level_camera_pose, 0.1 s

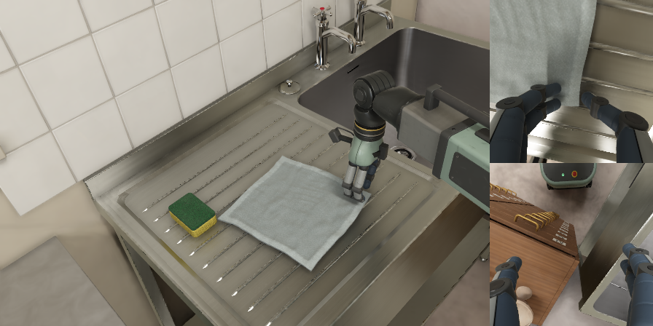R 733 518 704, 0 100 0, -95 0 31, 126, tips 0 -75 146, 12 74 147, -12 74 147. L 173 727 691, -4 100 -6, 62 7 78, 26, tips 0 22 145, 12 -21 146, -12 -21 146. Camera 1645, -8 67 74, 99 11 0
R683630426500600500405500531126t500500500i500500500m500500500 L543682423496600494562507578026t500500500i500500500m500500500

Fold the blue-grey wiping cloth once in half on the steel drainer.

L543684423i500501500
